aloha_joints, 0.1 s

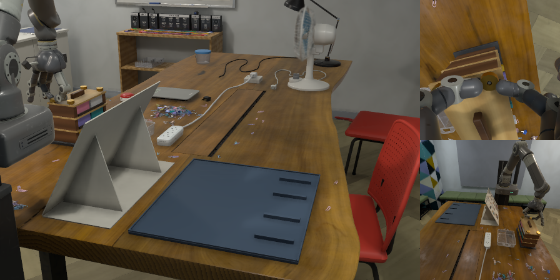R joints -12 36 14 100 -26 54 -53, 577 222 156, 0 -1 -100, 32 95 0, 16, tips 0 -22 157, 30 97 176, 0 18 160, -30 96 176. Torso joints 751. Base. Camera -765 -788 609, 89 30 -35, 32 -95 0
[-0.216, 0.626, 0.251, 1.738, -0.460, 0.938, -0.922, 0.11, 0.000, -0.022, 0.157, 0.030, 0.097, 0.176, 0.000, 0.018, 0.160, -0.030, 0.096, 0.176, 0.751, 0.000, 0.000, 0.000]

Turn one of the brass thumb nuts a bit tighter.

[-0.269, 0.614, 0.182, 1.750, -0.393, 0.923, -0.635, 0.01, 0.000, -0.008, 0.150, 0.030, 0.097, 0.176, 0.000, -0.005, 0.145, -0.030, 0.096, 0.176, 0.751, 0.000, 0.000, 0.001]
